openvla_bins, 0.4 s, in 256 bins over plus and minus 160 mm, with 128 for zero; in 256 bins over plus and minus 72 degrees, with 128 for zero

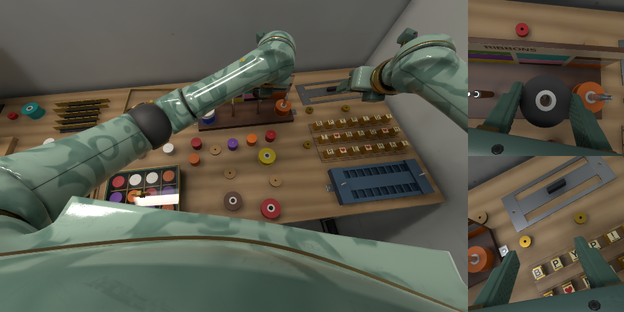R 341 -188 526, 7 -15 99, 99 12 -6, 65. L 87 -208 575, 3 -7 100, 100 5 -2, 53. Base. Camera 568, 0 -43 -90

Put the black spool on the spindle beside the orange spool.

128 128 128 128 128 128 150 128 141 159 128 128 128 111 128 128 128
